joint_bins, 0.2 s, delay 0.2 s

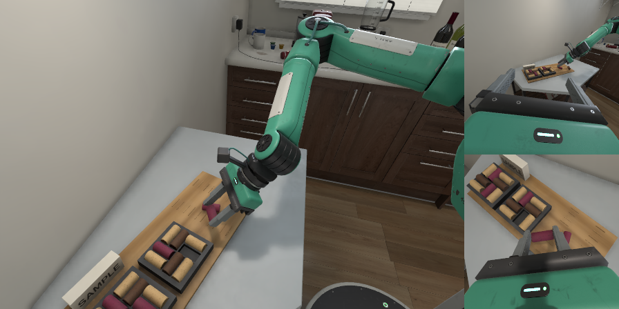R joints 95 29 -114 111 -137 55 73, 627 -45 88, 60 23 -76, 46 -88 10, 46. L joints -15 38 53 128 114 -73 136, 408 422 295, 68 -72 -13, -73 -67 -12, 110. Torso joints 652. Base. Camera 542 306 554, 10 -77 -63, -99 -16 4

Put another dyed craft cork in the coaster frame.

132 125 122 120 137 105 100 89 128 127 128 128 128 128 127 255 129 128 128 128
